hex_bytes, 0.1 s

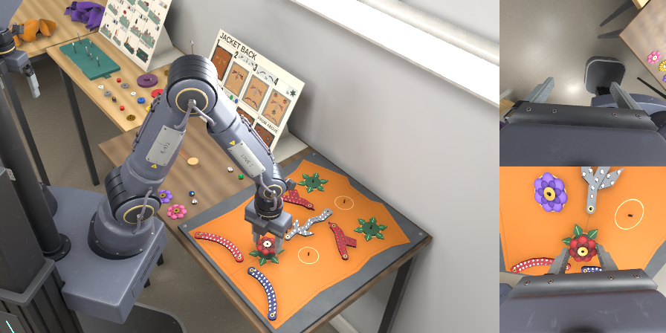R 45 1030 834, 0 100 0, 83 0 -56, 54. L -667 827 1229, 0 100 0, 96 0 -29, 110. Base. Camera 1086, 0 68 74, 100 0 0

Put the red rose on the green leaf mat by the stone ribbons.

8007FB81680080080098D800800800800800800000800800800
